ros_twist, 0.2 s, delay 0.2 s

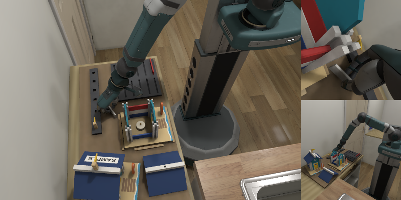R 176 -606 902, -18 3 -98, 40 -91 -10, 12, tips 15 33 124, 22 60 125, 5 60 125. Base. Camera 716 -543 1741, -54 11 -83, 19 98 1

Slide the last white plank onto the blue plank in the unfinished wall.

twist: {linear: {x: 0.000, y: 0.000, z: 0.000}, angular: {x: 0.00, y: 0.00, z: 0.00}}
gripper: {position: 0.002}
thumb: {thumb_x: 0.000, thumb_y: 0.000, thumb_z: 0.000}
index: {index_x: 0.004, index_y: -0.008, index_z: 0.000}
middle: {middle_x: 0.000, middle_y: 0.000, middle_z: 0.000}
cmd_vel: {linear: {x: 0.000, y: 0.000}, angular: {z: 0.00}}
